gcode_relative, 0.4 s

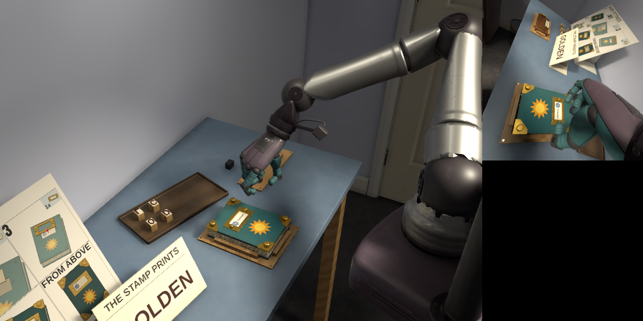R 454 72 126, 0 0 -100, 8 100 0, 25, tips 16 19 106, 16 75 108, 7 44 74, -10 40 65, -21 39 59. Base. Camera -198 748 887, 59 -55 -58, -68 -73 0

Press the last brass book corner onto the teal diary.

G91 G1 X35.1 Y-28.6 Z19.9 A0.0 B0.0 C-23.9 S24.6
M100 (ring) 0.0 0.4 1.1
